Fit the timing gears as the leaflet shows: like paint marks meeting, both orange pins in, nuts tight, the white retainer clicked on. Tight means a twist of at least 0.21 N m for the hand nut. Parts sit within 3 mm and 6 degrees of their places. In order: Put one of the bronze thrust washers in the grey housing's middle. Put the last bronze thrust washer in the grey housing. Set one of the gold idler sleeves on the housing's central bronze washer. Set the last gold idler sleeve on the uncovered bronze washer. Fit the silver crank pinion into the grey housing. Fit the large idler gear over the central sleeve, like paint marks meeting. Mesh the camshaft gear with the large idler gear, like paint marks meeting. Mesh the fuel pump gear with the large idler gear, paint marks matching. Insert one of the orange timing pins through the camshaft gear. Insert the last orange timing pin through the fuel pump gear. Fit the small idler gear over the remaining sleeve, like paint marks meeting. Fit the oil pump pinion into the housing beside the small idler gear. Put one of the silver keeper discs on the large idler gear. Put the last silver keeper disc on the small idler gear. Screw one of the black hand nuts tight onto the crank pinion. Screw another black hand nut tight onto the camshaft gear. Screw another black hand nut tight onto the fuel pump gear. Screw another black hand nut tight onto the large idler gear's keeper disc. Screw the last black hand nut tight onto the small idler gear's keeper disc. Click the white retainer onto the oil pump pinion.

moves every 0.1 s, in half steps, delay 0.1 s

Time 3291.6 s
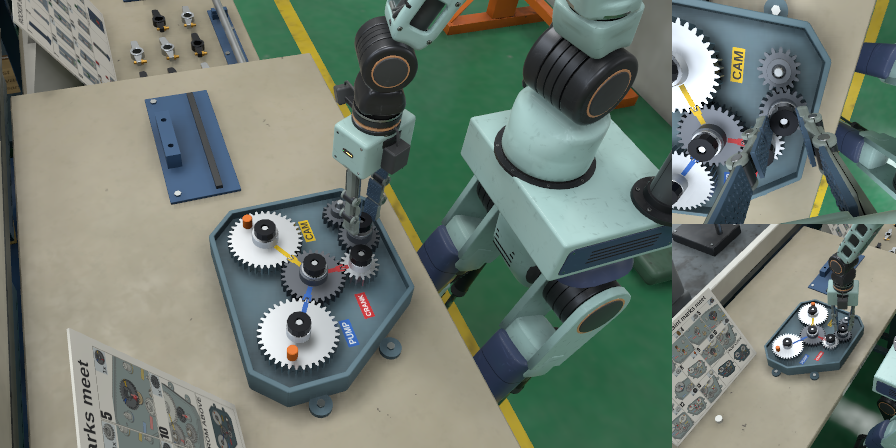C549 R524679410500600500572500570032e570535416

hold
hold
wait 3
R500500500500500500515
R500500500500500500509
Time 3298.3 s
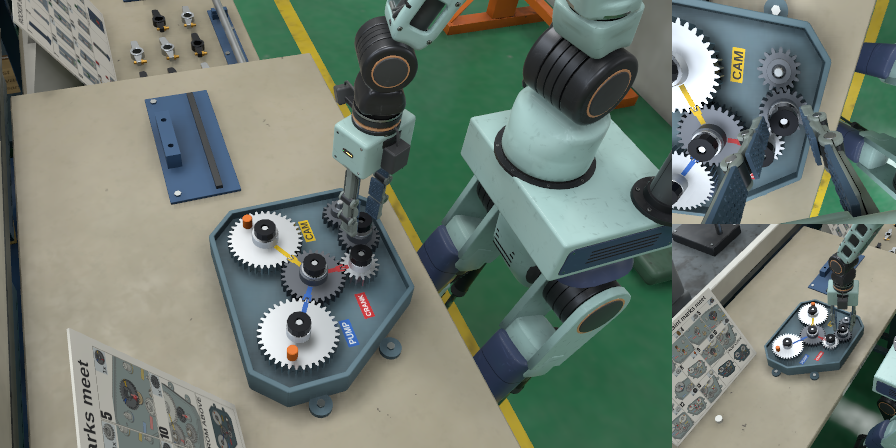C549 R524679410500600500572500570041e570535416

hold
hold
hold
R500500500500500500478
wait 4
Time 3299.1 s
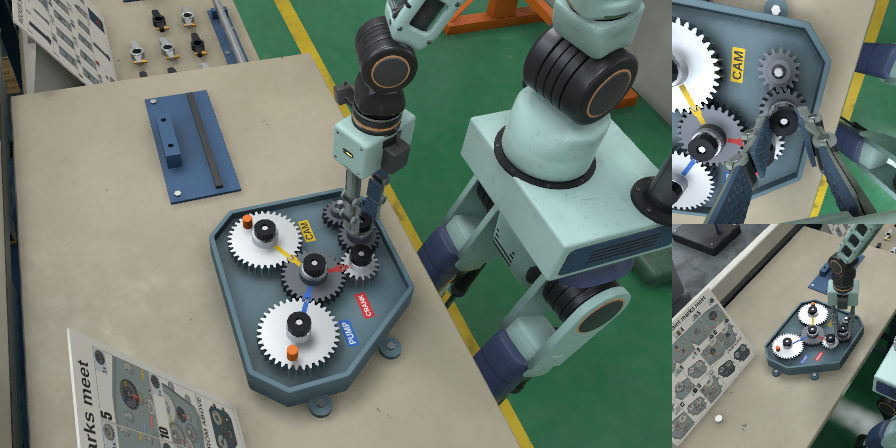C549 R524679410500600500572500570032e570535416

hold
hold
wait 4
R500500500500500500514
R500500500500500500509
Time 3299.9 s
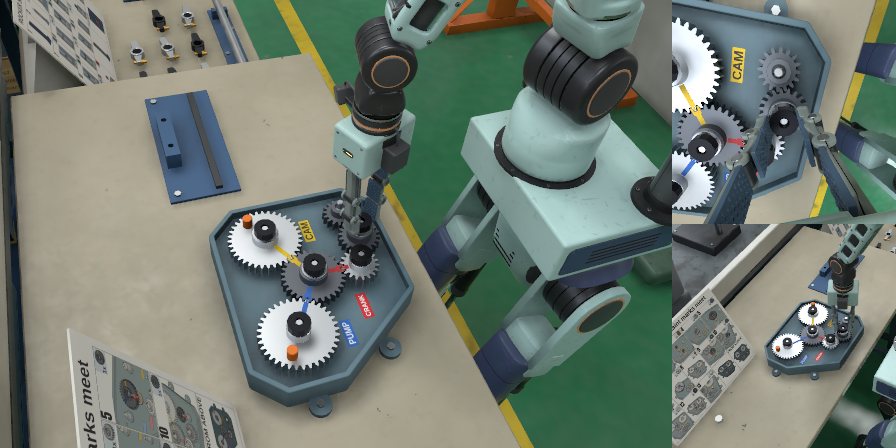C549 R524679410500600500572500570031e570535416

hold
hold
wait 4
R500500500500500500478
hold
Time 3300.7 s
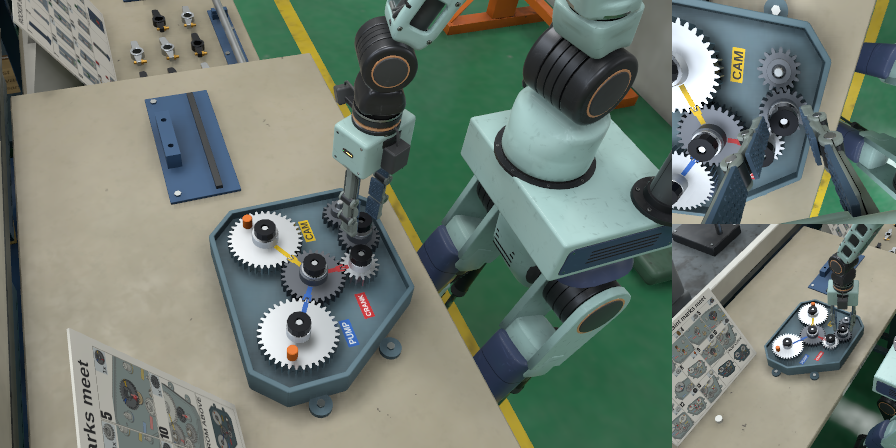C549 R524679410500600500572500570040e570535416

hold
hold
hold
hold
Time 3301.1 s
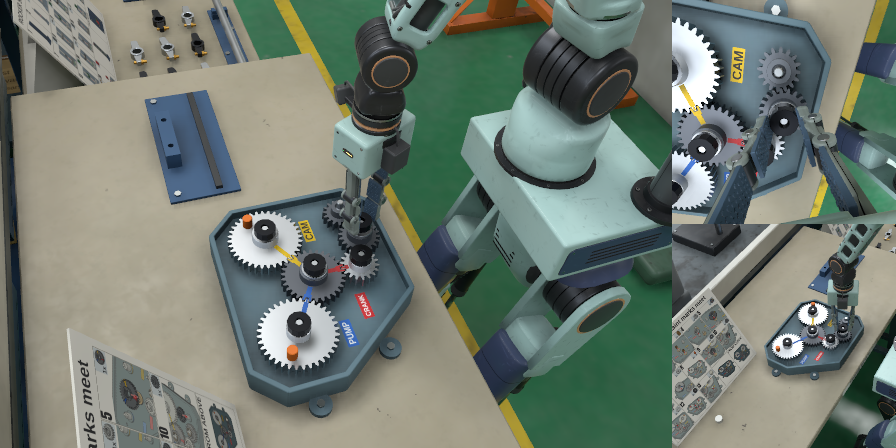C549 R524679410500600500572500570032e570535416

hold
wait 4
R500500500500500500514
R500500500500500500509
hold
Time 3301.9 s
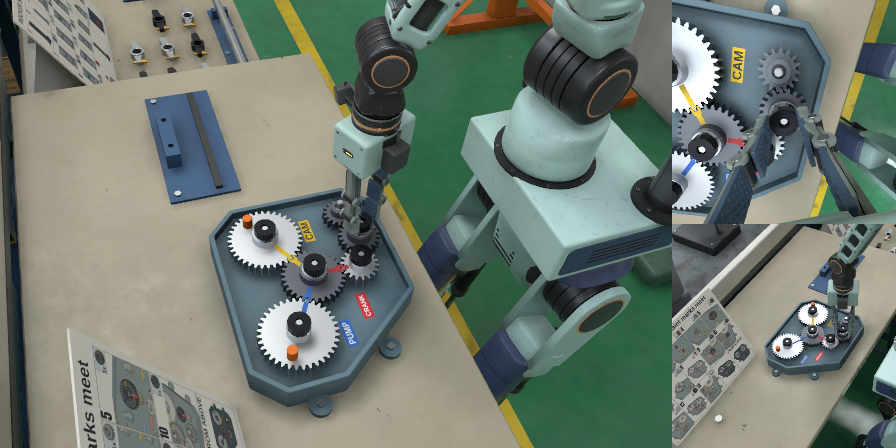C549 R524679410500600500572500570034e570535416

hold
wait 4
R500500500500500500478
hold
hold
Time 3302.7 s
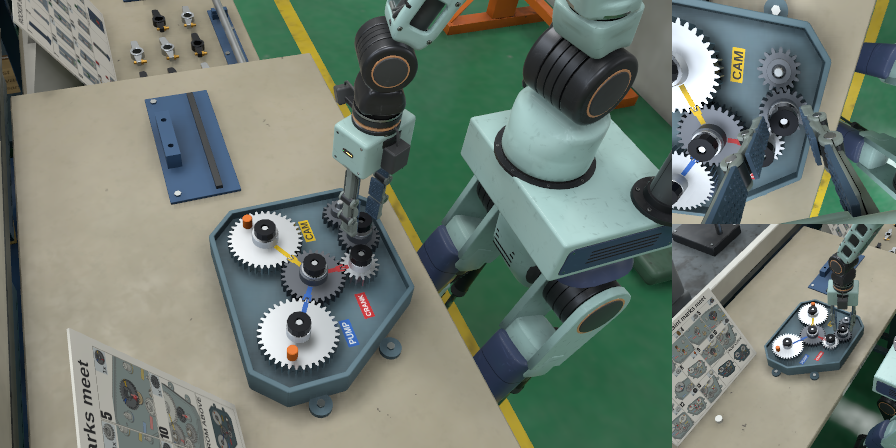C549 R524679410500600500572500570040e570535416

hold
hold
hold
hold
